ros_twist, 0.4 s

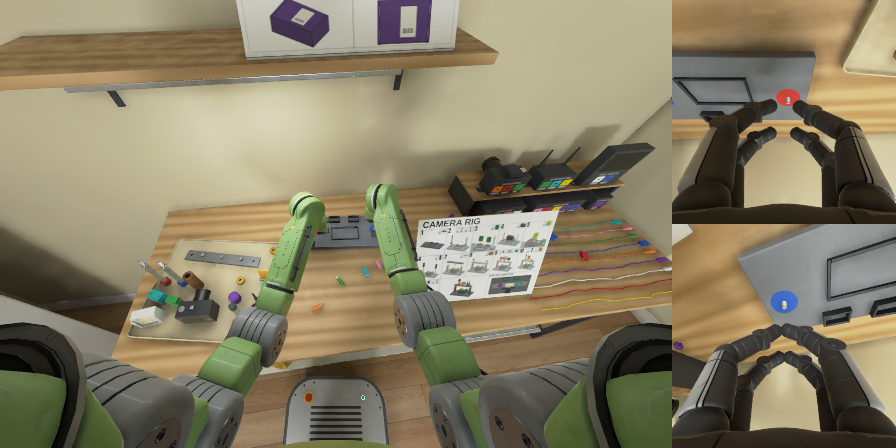R 668 -154 946, 47 -12 -88, 24 97 -1, 0, tips 18 -9 146, 18 4 146, -18 6 146, -18 -6 146. L 626 77 938, 45 0 -90, -1 100 0, 16, tips 18 17 147, 18 -15 147, -18 -16 146, -18 16 147. Base. Head 0 52. Camera 107 0 1626, 61 0 -79, 0 -100 0

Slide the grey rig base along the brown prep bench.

right_twist: {linear: {x: 0.002, y: 0.000, z: -0.001}, angular: {x: 0.00, y: 0.00, z: 0.00}}
right_gripper: {position: 0.000}
right_thumb: {thumb_x: 0.000, thumb_y: -0.010, thumb_z: 0.011}
right_index: {index_x: 0.000, index_y: 0.039, index_z: 0.022}
right_middle: {middle_x: 0.000, middle_y: 0.032, middle_z: 0.019}
right_ring: {ring_x: 0.000, ring_y: -0.032, ring_z: 0.019}
left_twist: {linear: {x: 0.210, y: 0.005, z: -0.033}, angular: {x: 0.01, y: -0.31, z: 0.04}}
left_gripper: {position: 0.027}
left_thumb: {thumb_x: 0.000, thumb_y: -0.004, thumb_z: 0.000}
left_index: {index_x: 0.000, index_y: 0.000, index_z: 0.000}
left_middle: {middle_x: 0.000, middle_y: 0.000, middle_z: 0.000}
left_ring: {ring_x: 0.000, ring_y: -0.002, ring_z: -0.002}
cmd_vel: {linear: {x: 0.000, y: 0.000}, angular: {z: 0.000}}
head: {pan: 0.00, tilt: 0.00}
